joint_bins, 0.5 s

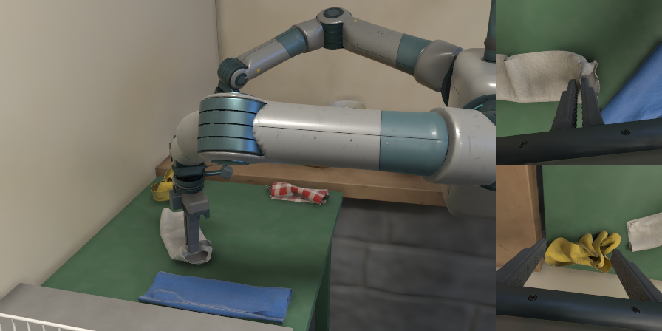R joints 106 35 -118 87 -94 59 -125, 776 -247 140, 38 0 -93, 0 100 0, 110. L joints 102 23 -122 88 -79 55 -81, 686 110 47, 10 -11 -99, -63 76 -15, 8. Torso joints 748. Base. Camera 241 1065 694, 27 -88 -39, -96 -28 -4

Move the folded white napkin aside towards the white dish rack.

128 128 128 128 128 128 128 219 124 140 140 115 130 124 70 1 128 128 128 128
